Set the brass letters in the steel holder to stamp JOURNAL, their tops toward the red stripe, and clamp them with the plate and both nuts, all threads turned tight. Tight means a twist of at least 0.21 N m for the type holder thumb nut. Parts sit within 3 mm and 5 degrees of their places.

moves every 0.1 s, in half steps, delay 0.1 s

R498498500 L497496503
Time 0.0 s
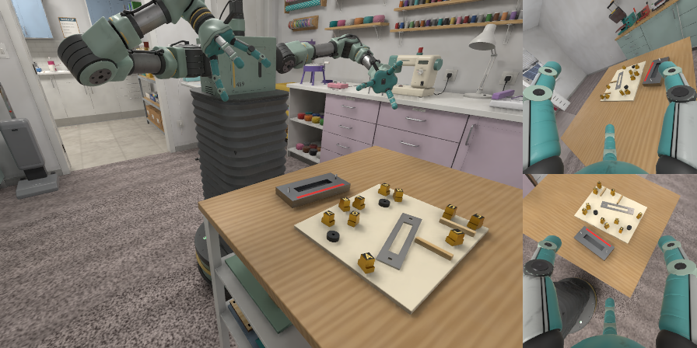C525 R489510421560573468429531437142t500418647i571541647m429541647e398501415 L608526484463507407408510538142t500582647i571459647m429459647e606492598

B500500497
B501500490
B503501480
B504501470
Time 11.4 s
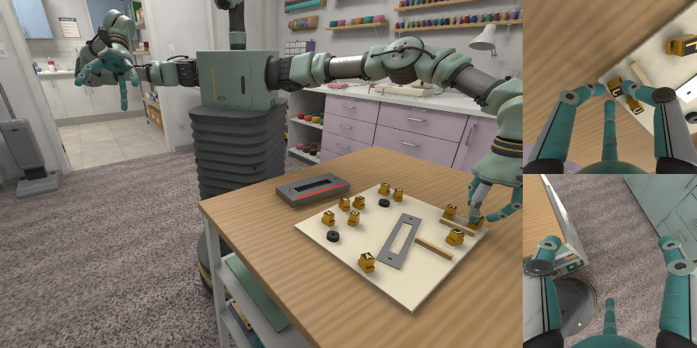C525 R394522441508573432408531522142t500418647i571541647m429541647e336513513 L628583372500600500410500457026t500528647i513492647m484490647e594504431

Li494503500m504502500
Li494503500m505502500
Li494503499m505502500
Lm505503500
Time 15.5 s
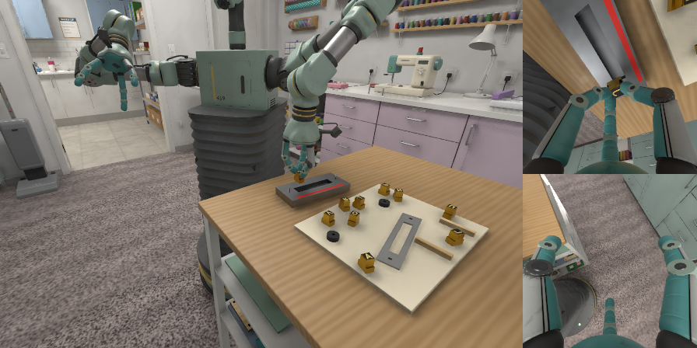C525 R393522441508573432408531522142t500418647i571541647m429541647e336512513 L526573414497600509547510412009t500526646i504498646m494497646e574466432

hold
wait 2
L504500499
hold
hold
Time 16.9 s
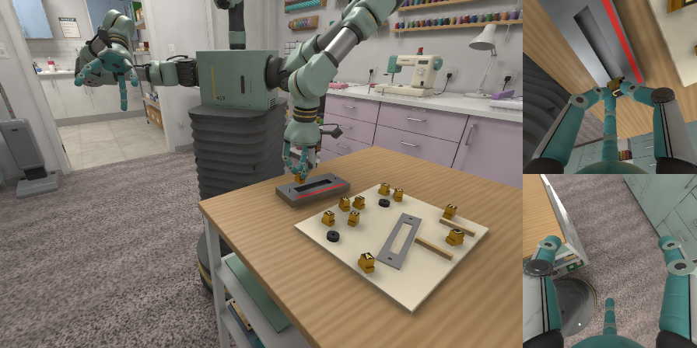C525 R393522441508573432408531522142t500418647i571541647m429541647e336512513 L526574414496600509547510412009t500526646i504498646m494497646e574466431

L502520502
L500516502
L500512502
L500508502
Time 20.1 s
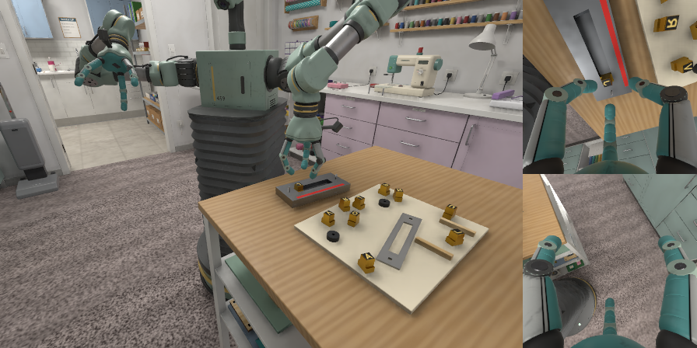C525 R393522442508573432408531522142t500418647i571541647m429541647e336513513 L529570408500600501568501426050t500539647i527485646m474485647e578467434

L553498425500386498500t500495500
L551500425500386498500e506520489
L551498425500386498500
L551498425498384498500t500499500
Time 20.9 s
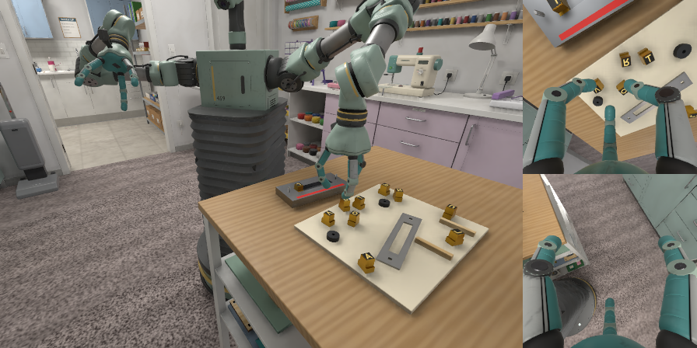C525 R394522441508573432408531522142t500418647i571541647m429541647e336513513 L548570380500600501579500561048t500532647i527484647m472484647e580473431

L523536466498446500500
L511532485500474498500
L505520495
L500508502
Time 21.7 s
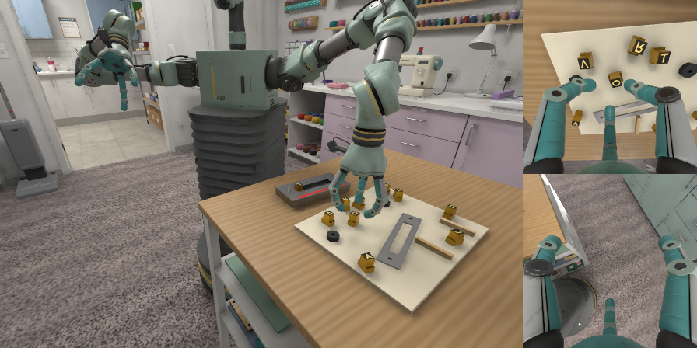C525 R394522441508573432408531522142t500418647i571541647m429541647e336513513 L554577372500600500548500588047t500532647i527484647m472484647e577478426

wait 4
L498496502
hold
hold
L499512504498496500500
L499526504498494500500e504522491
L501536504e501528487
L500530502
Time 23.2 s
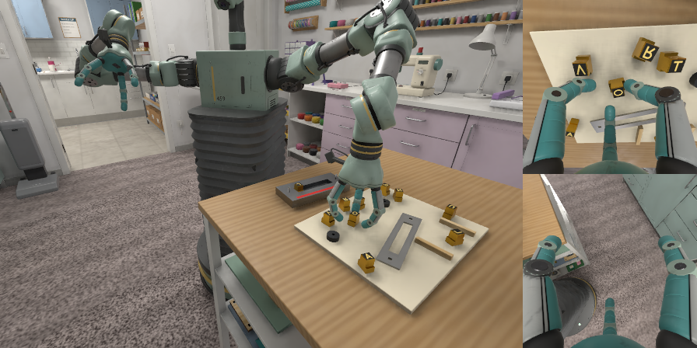C525 R394522441508573432408531522142t500418647i571541647m429541647e336513513 L553584372499600500545500589047t500532647i527484647m472484647e578482424

Lt500495500i495503500m505503500
Lt500495500m505503500
Lt500501500i495503500m505503500
Li495503500m505503500
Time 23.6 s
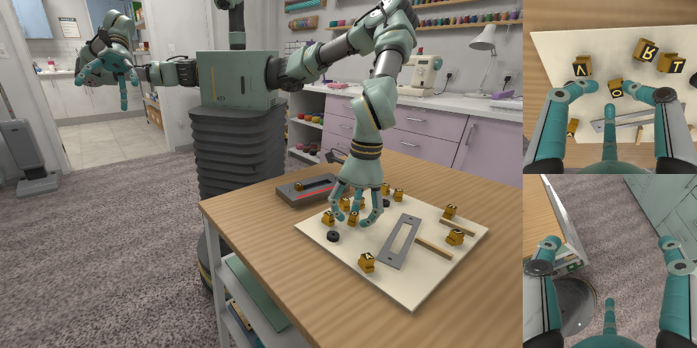C525 R394522441508573432408531522142t500418647i571541647m429541647e336513513 L553584372499600500545500589038t500528647i523487647m477487647e578482424

Li495503500m505503500
Lt500501500i495503500m505503500
Li495503500m505503500
Li495503500m506503500
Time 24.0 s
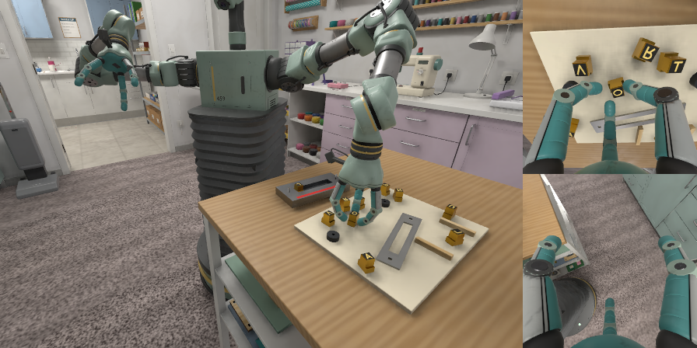C525 R394522441508573432408531522142t500418647i571541647m429541647e336513513 L553584372499600500545500589032t500530647i518490647m482490647e578482424

Li495503500m506503500
Li495503500m506503500
Li495503500m506503499
Li495503499m506504499
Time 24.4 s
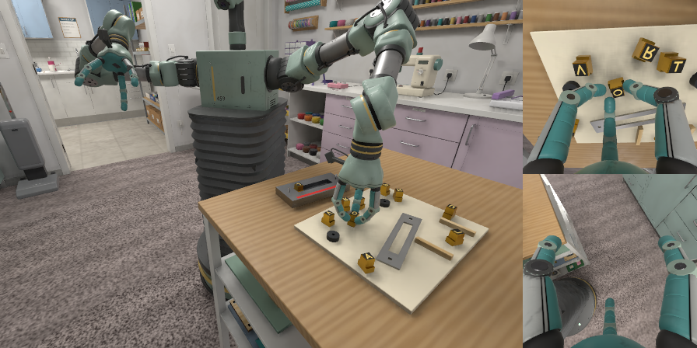C525 R394522441508573432408531522142t500418647i571541647m429541647e336513513 L553584372499600500545500589023t500531647i512493647m489493647e578482424

Li495503500m505503500
Li495503500m501501500
Li495503500
Lt500490497i490506493m511507493
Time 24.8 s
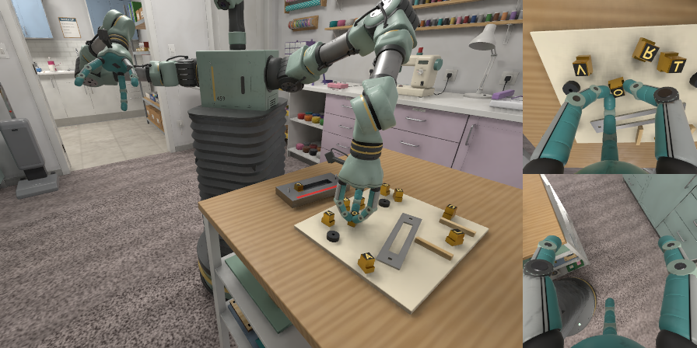C525 R394522441508573432408531522142t500418647i571541647m429541647e336513513 L553584372499600500545500589015t500531647i508496647m493496648e578482424

Lt500482494i481510485m521512485
Lt500477490i475513478m528516477
Li476513480
Lm527515479
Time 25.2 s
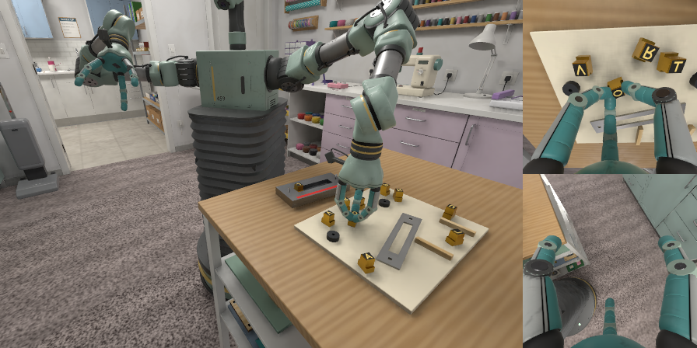C525 R394522441508573432408531522142t500418647i571541647m429541647e336513513 L553584372499600500545500589009t500527646i505499645m494497646e578482424

hold
hold
L500478502
L499456504500504500500
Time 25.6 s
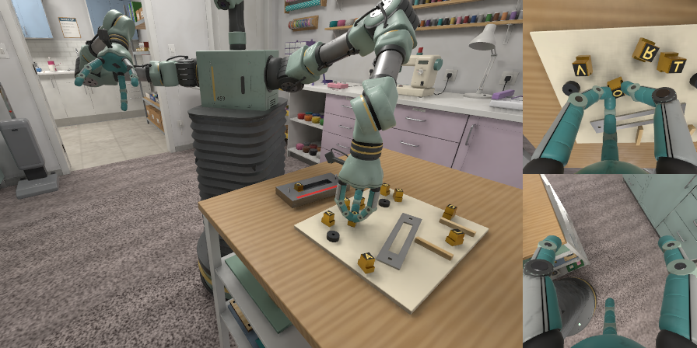C525 R394522441508573432408531522142t500418647i571541647m429541647e336513513 L553584372499600500545500589009t500526646i505499645m495498646e578482424

L493430516500518500500
L487420532500538500500
L475438553500568500500
L465466571500592502500
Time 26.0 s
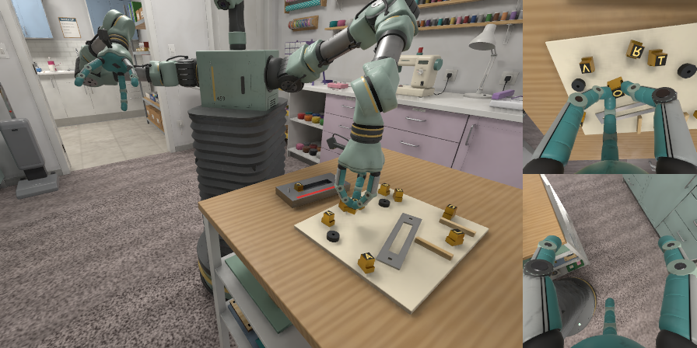C525 R394522441508573432408531522142t500418647i571541647m429541647e336513513 L552573374499600500554501584009t500526646i505499645m495498646e579476428

L459490581501606504500
L459496583501610504500e523496521
L459496583501612504500
L459496583499612504500
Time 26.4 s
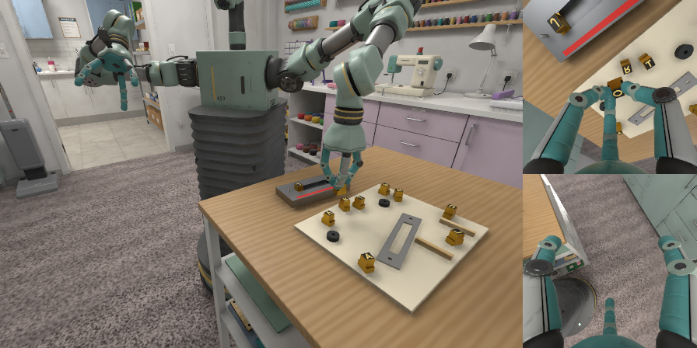C525 R393522441508573432408531522142t500418647i571541647m429541647e336513513 L545570388497600501594502535009t500526646i505499645m495498646e583472435

L457498583499612506500
L457498583499610506500
L459498581497608507500
L462500576497602507500
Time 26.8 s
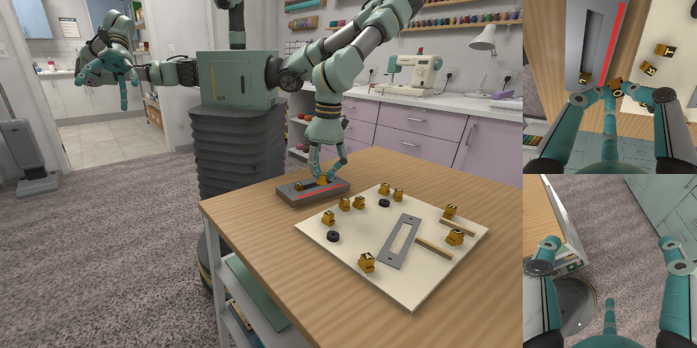C525 R394522442508573432408531522142t500418647i571541647m429541647e336513513 L537570403495600503593505464009t500526646i505499645m495498646e586471438

L469512562497582505500
L479520546498558502500
L489522525498532502500
L496516511
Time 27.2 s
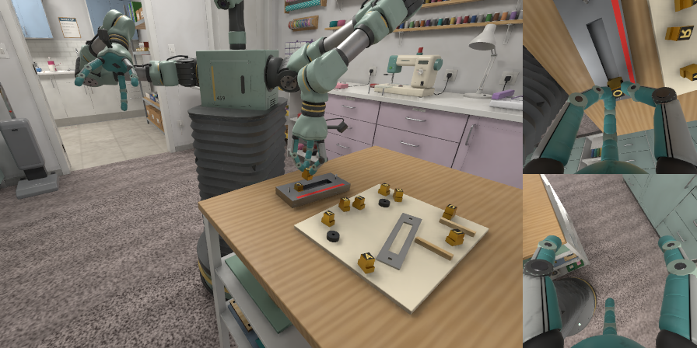C525 R393522442508573432408531522142t500418647i571541647m429541647e336513513 L531572415494600504560506420009t500526646i505499645m495498646e585470437

hold
hold
hold
hold
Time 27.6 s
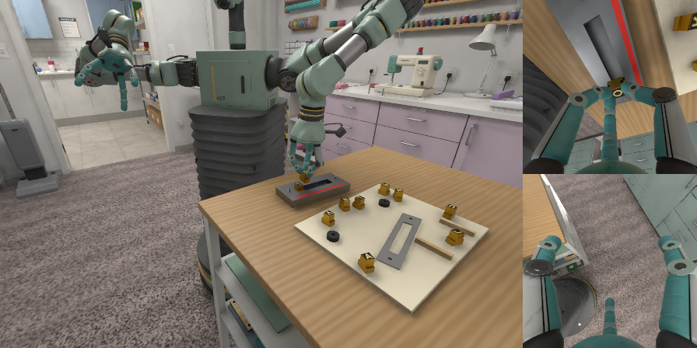C525 R394522441508573432408531522142t500418647i571541647m429541647e336513513 L530574416494600504555507417009t500526646i505499645m495498646e585472436

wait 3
L502504500502500502500
L502510500504500501500
L502516500504500501500
L500518502
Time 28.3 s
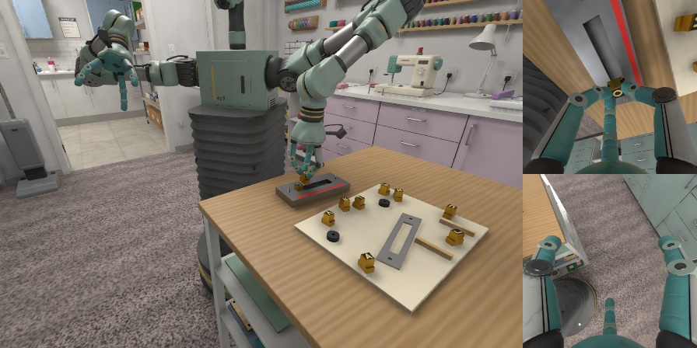C525 R393522442508573432408531522142t500418647i571541647m429541647e336513513 L530575416493600505555508417009t500526646i505499645m495498646e585473436

L500516502
L500512502
L500506502
L502504502
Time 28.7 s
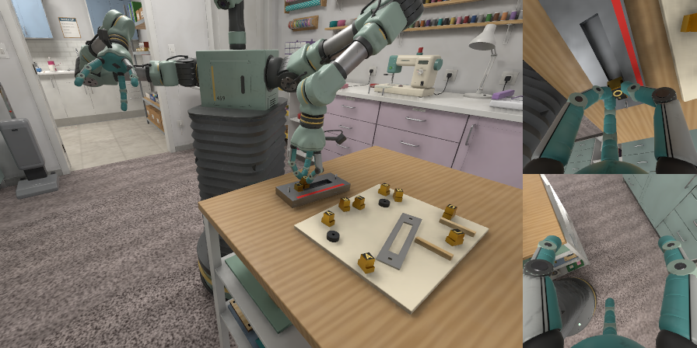C525 R393522441508573432408531522142t500418647i571541647m429541647e336513513 L530579416493600506555509417009t500526646i505499645m495498646e584475434

L502502500
L503502497
L502504500495500497500
L499506504491500496500
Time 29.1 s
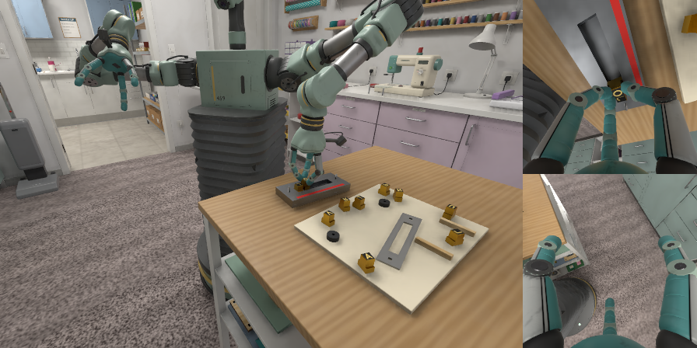C525 R393522441508573432408531522142t500418647i571541647m429541647e336513513 L531580416493600506555509417009t500526646i505499645m495498646e584475433

L497510507489500494500
L497512507489500494500
L497510505491500496500
L496506501
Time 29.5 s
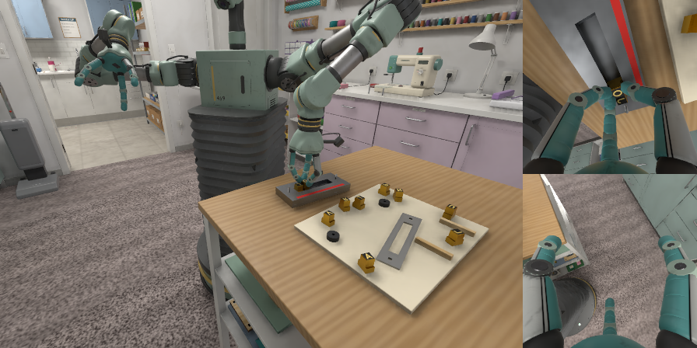C525 R393522442508573432408531522142t500418647i571541647m429541647e336513513 L530582416496600500555502417009t500526646i505499646m495497646e582475431

L496502499
L496500501
hold
L498498500
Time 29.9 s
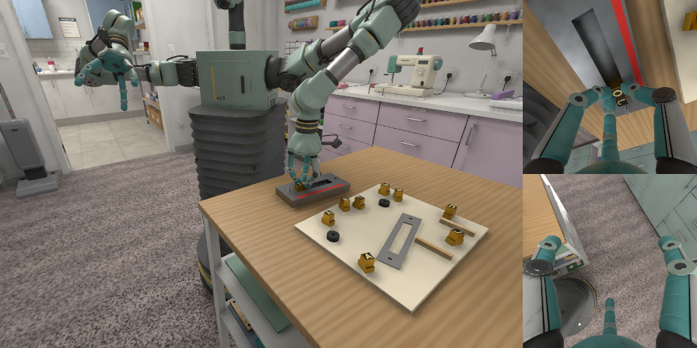C525 R393522442508573432408531522142t500418647i571541647m429541647e336513513 L529583416497600498555500417009t500526646i505499646m495497646e580475430

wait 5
L500498500t500489496i487507491m514508490
Lt500501500i499500500m501500500
L502498500t500502500i501499500m499499500
L502494500t500503500i502499500m498499500
L502478500t500503500i502499499m497499499
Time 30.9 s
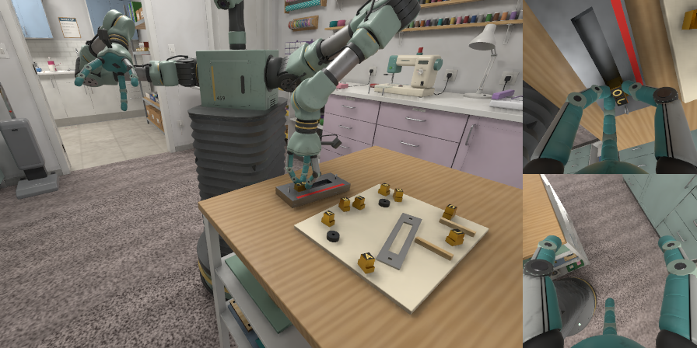C525 R393522442508573432408531522142t500418647i571541647m429541647e336513513 L529583416497600498555500417013t500529646i507497647m494496647e580475430

L504458499500498500500t500508500i509495499m490495499
L519436494500490500500t500512501i522487500m477488499
L542428487502478500500t500508500i519488500m480489500
L574444471502460500500t500502501i512492501m487493501
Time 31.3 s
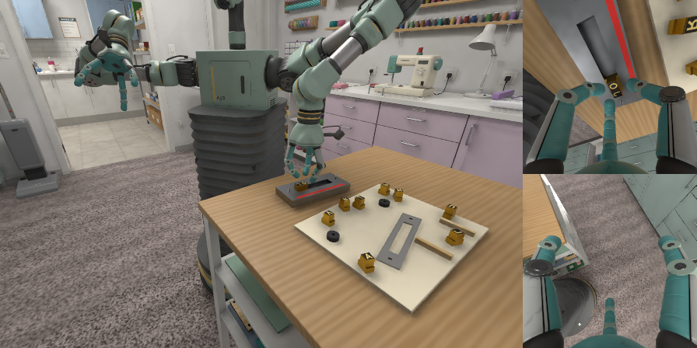C525 R393522441508573432408531522142t500418647i571541647m429541647e336513513 L531575414497600498558500419040t500538646i520490646m480488646e582471434

L602472459504446499500t500496500
L616492452504438499500t500494500
L622498448504436499500t500494500
L622498448502434498500
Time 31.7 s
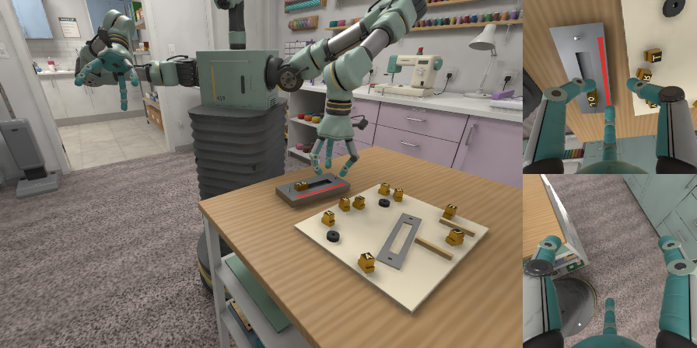C525 R394522442508573432408531522142t500418647i571541647m429541647e336513513 L550570407497600499582502443050t500535646i527484647m472484647e594472447

L620498451502434498500
L620498451502434498500
L620498451502434498500
L622498450501434496500
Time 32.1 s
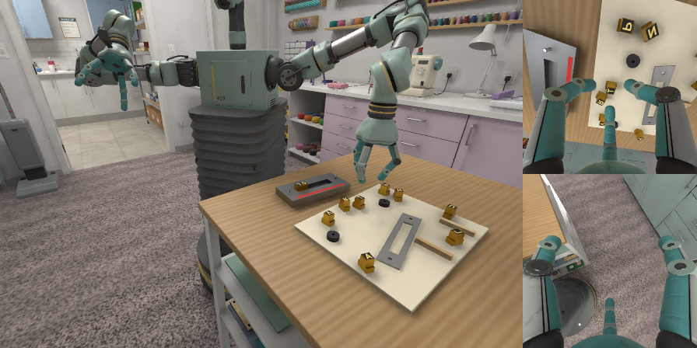C525 R394522441508573432408531522142t500418647i571541647m429541647e336513513 L572570397497600500598503483048t500532647i528484647m472484647e601477453

L620498451501434496500
L620498451501436496500
L618498449502436498500
L614502452502438498500
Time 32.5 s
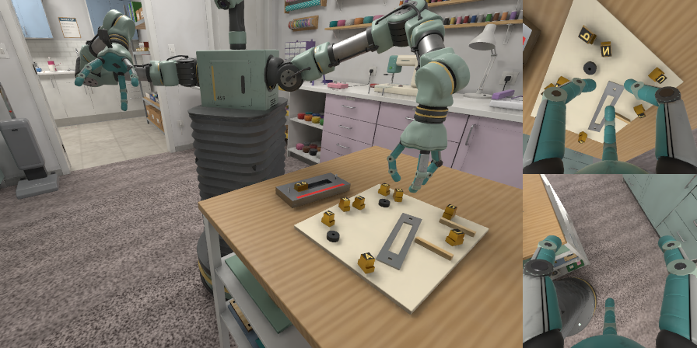C525 R394522441508573432408531522142t500418647i571541647m429541647e336513513 L595570388499600500597501525048t500532647i528484647m472484647e602481452

L605508456500442498500
L577522471499458496500
L546532484500474498500
L519530494
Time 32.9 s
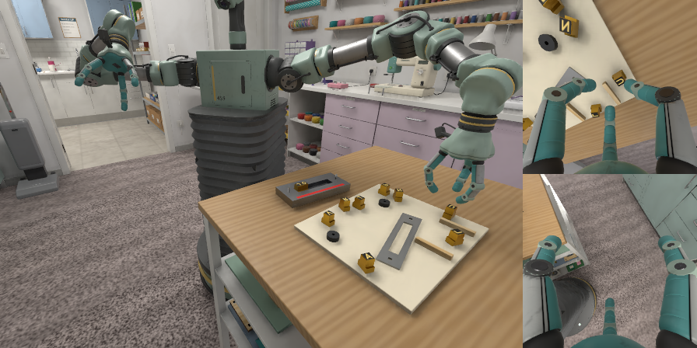C525 R394522441508573432408531522142t500418647i571541647m429541647e336513513 L613573380499600501583500555048t500532647i528484647m472484647e601488445

L506518499498496498500
L498506502
hold
hold
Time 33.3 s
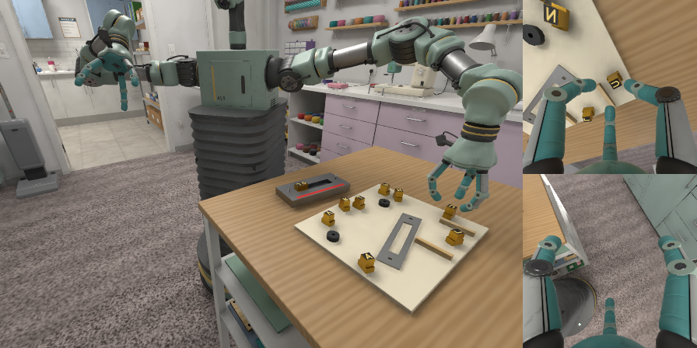C525 R394522441508573432408531522142t500418647i571541647m429541647e336513513 L614577379500600500581500558048t500532647i528484647m472484647e601492443

hold
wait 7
L497508505500498500500
L497522505
L497532505
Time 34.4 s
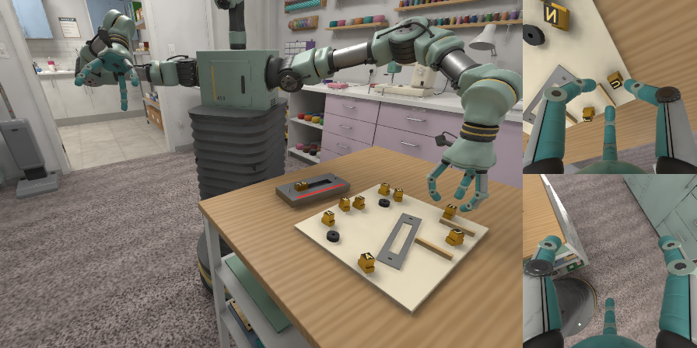C525 R394522441508573432408531522142t500418647i571541647m429541647e336513513 L614578379500600500581500558048t500532647i528484647m472484647e601492443

L498528502500498500500
L499518504
hold
L499498504
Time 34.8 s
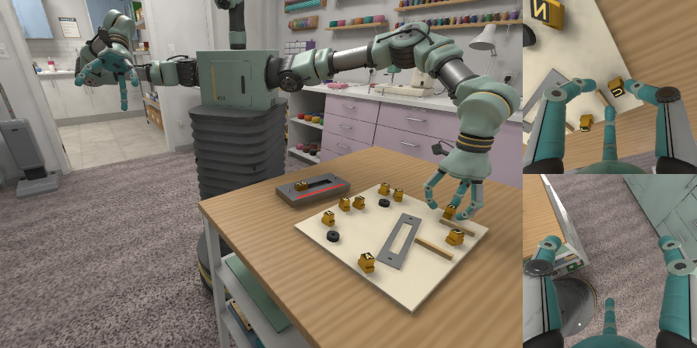C525 R394522441508573432408531522142t500418647i571541647m429541647e336513513 L614583379500600501581499559048t500532647i528484647m472484647e601495442

Lt500496500i496502500m504502500
Lt500495500i495502500m505503500
Lt500495500i495502500m505503500
Lt500495500i495503500m505503500
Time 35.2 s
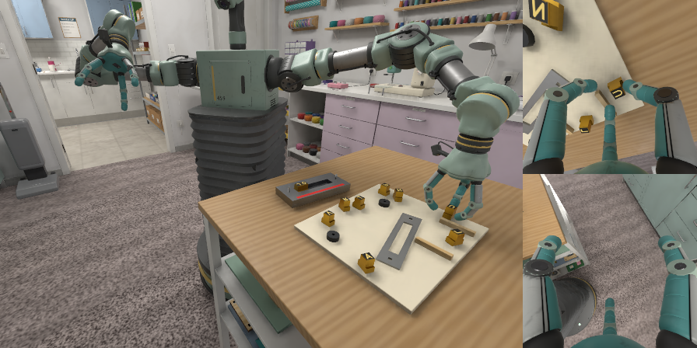C525 R394522441508573432408531522142t500418647i571541647m429541647e336513513 L614584380500600501581500559042t500529647i525486647m475485647e601495442

Lt500500499i496503500m505503500
Lt500501500i496503500m505503500
Li495503500m505503500
Li495503500m505503500
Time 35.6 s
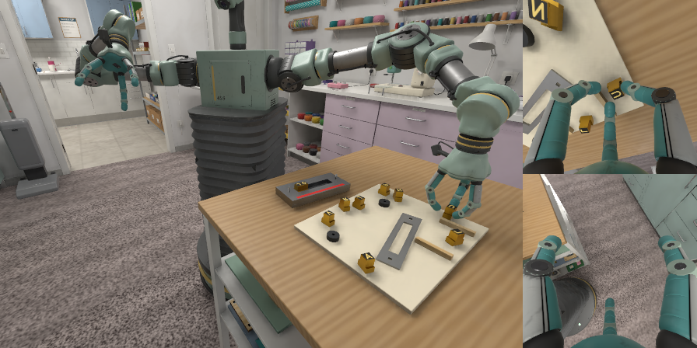C525 R394522441508573432408531522142t500418647i571541647m429541647e336513513 L614584380500600501581500559033t500528646i520489647m480489647e601495442

Li495503500m505503500
Li495503500m505503500
Li495503500m506503500
Li495503500m506503500
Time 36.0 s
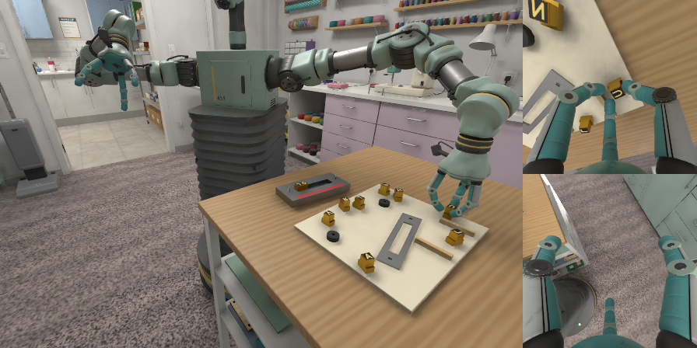C525 R394522441508573432408531522142t500418647i571541647m429541647e336513513 L614584380500600501581500559025t500529647i514492647m486492647e601495442

Li495503500m506503500
Li495503499m506503499
Li495503499m506504499
Li495503500
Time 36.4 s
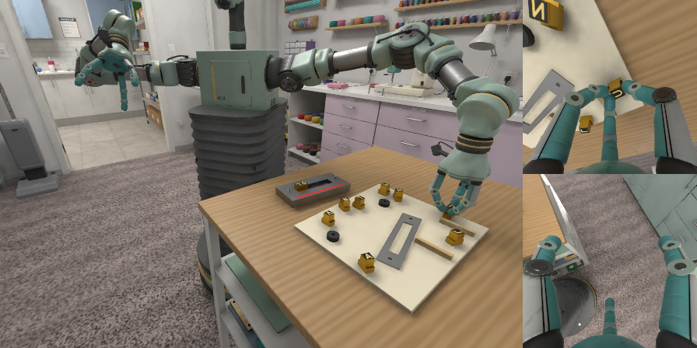C525 R394522441508573432408531522142t500418647i571541647m429541647e336513513 L614584380500600501581500559016t500529647i509495647m493495647e601495442

Lt500491497i491505494m510506493
Lt500483493i482510486m519511485
Lt500477489i475514478m526514477
Lt500478490i476513480m525514479
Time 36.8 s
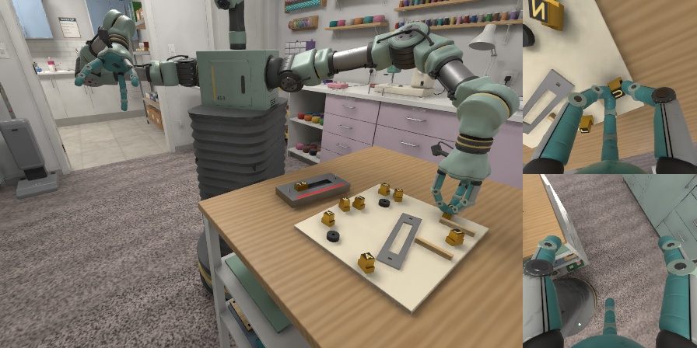C525 R394522441508573432408531522142t500418647i571541647m429541647e336513513 L614584380500600501581500559010t500527646i506497646m495498646e601495442

hold
Li476513481
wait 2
L498476502
L497454503500504500500
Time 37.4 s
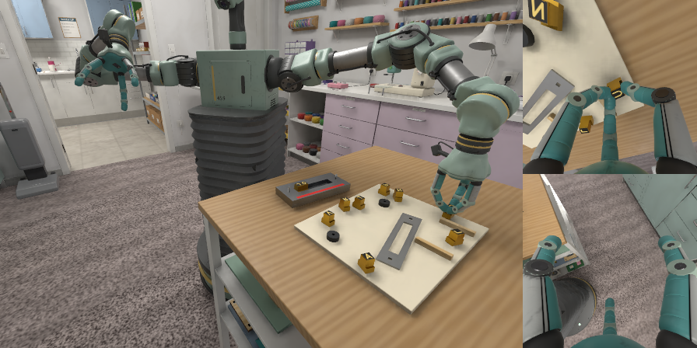C525 R394522441508573432408531522142t500418647i571541647m429541647e336513513 L614584380500600501581500559009t500526646i506498645m496498646e601495442

L487426507498522500500
L474418514500544500500
L456436522500574498500
L445468529500598498500
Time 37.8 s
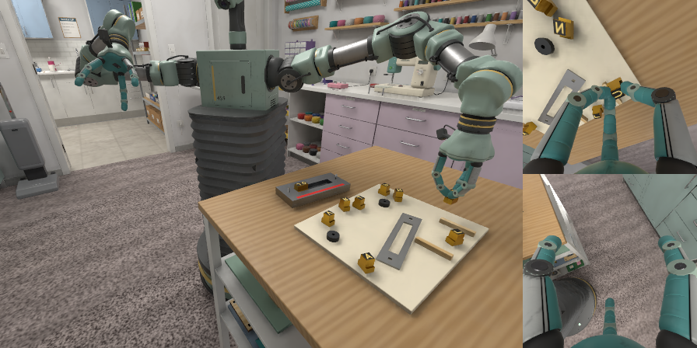C525 R394522441508573432408531522142t500418647i571541647m429541647e336513513 L611572381500600500590500544009t500526646i506498645m496498646e602488446

L438490532500612498500
L437496530500614500500
L435496531500614500500
L435496531500616498500
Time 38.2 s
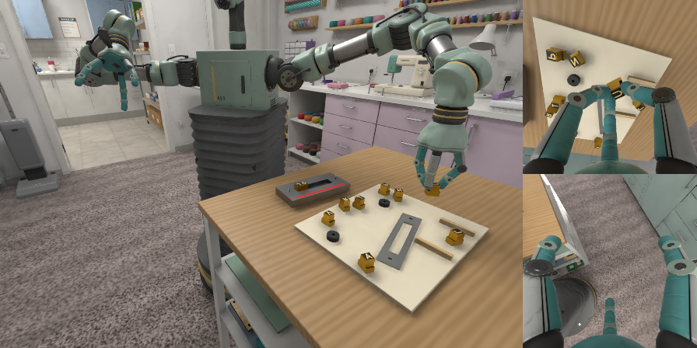C525 R394522441508573432408531522142t500418647i571541647m429541647e336513513 L600570386501600499597499474009t500526646i506498645m496498646e602483451

L436494533500616498500
L436494533502616498500
L436496533502614498500
L435496531502614498500
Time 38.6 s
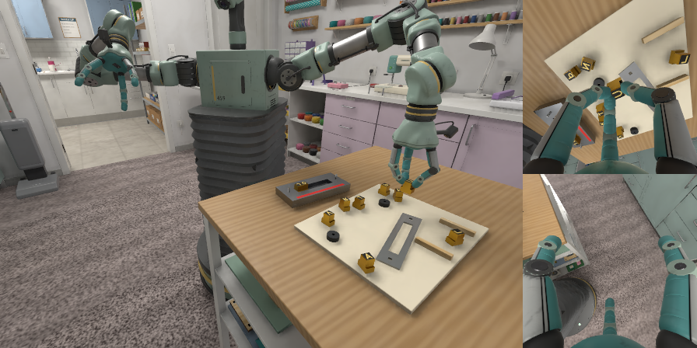C525 R394522441508573432408531522142t500418647i571541647m429541647e336513513 L588569391502600499553498415009t500526646i506498645m496498646e603480453

L435496531500616498500
L435496531500616498500
L436496533502616498500
L438496532502614498500
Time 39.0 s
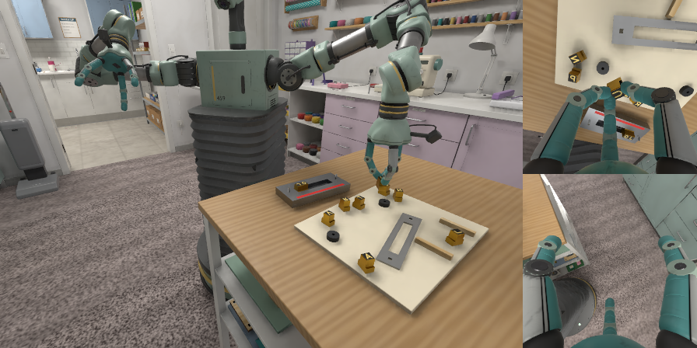C525 R394522441508573432408531522142t500418647i571541647m429541647e336513513 L575570396502600498481498402009t500526646i506498645m496498646e601477454

L437496530502614498500
L437496530501614496500
L435496531501616496500
L436498533503616495500
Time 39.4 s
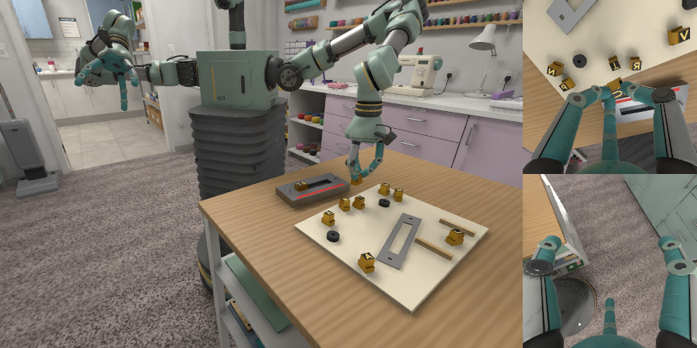C525 R394522441508573432408531522142t500418647i571541647m429541647e336513513 L564569402503600497419501441009t500526646i506498645m496498646e599474452

L437496530503616497500
L437496530503614497500
L437496530501614496500
L437498530501614496500
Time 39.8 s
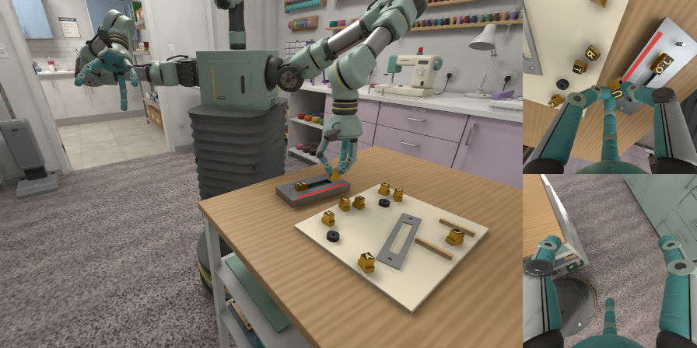C525 R394522441508573432408531522142t500418647i571541647m429541647e336513513 L552569407504600497401504512009t500526646i506498645m496498646e594470448

L437498530503614495500
L441500529505608495500
L452510525503588495500
L465520518502564498500
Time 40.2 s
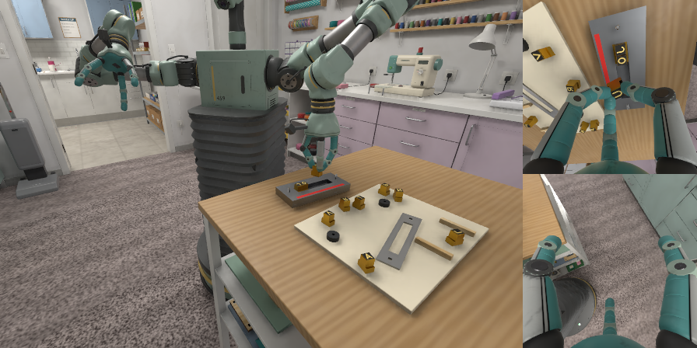C525 R393522441508573432408531522142t500418647i571541647m429541647e336513513 L540570412505600496434506575009t500526646i506498645m496498646e586466442

L482522512502536500500
L493518506
hold
hold
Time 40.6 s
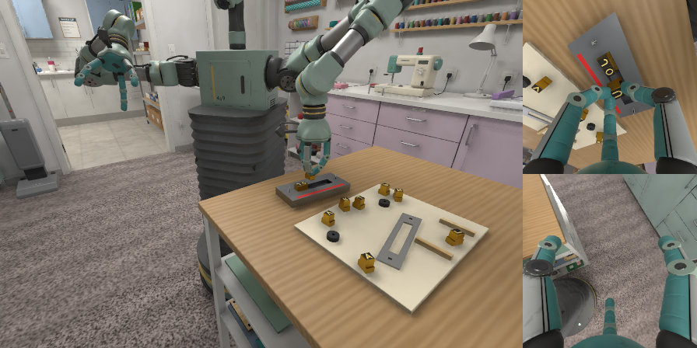C525 R393522441508573432408531522142t500418647i571541647m429541647e336513513 L536574414505600496452506588009t500526646i506498645m496498646e581466437

hold
L500498502498500500500
hold
hold
hold
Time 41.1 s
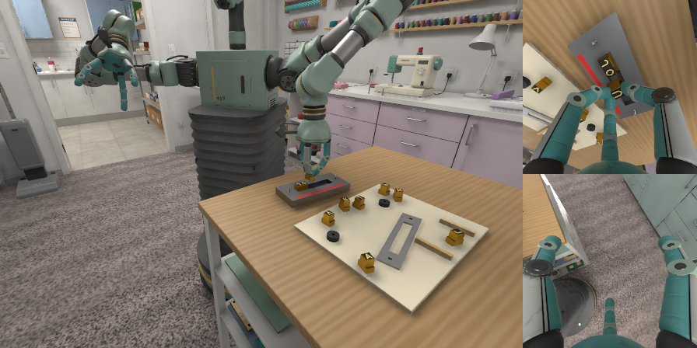C525 R393522442508573432408531522142t500418647i571541647m429541647e336513513 L536574414504600495452506588009t500526646i506498645m496498646e581467437

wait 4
L502498502
hold
hold
hold
L502504500
L504512499
L504518499
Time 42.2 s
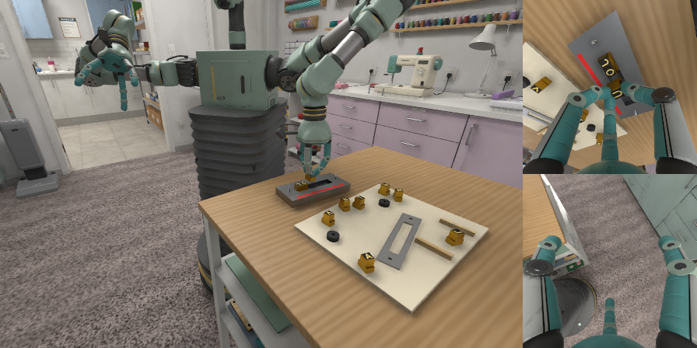C525 R393522442508573432408531522142t500418647i571541647m429541647e336513513 L537575413504600495452507588009t500526646i506498645m496498646e581467436

L502518502
L501516504
L501512504
L500508502
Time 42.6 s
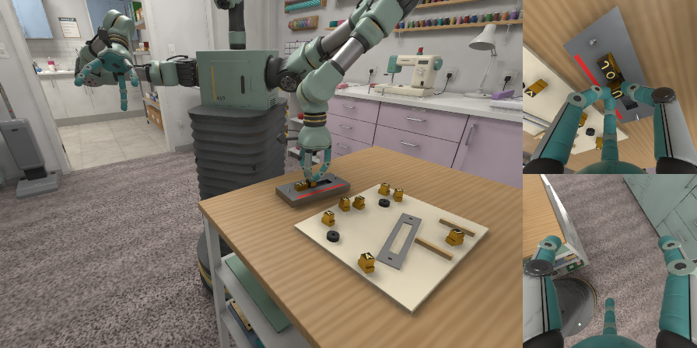C525 R393522441508573432408531522142t500418647i571541647m429541647e336513513 L537579413504600495452506588009t500526646i506498645m496498646e581470434

L500504502
L499502504
L497502507
L498504502505500503500
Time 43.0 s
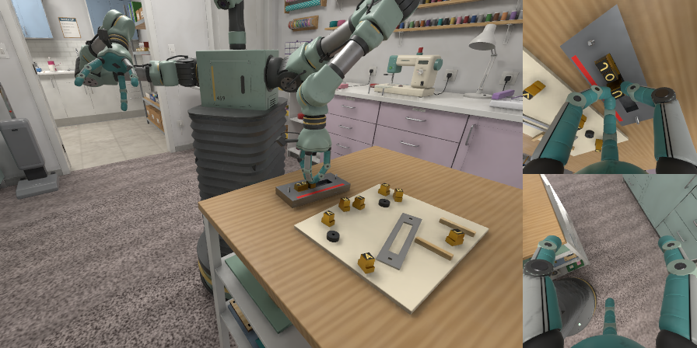C525 R393522441508573432408531522142t500418647i571541647m429541647e336513513 L537580413504600495452507588009t500526646i506498645m496498646e581471433

L502506500509500504500
L503508495511500506500
L503510495511500506500
L501510496
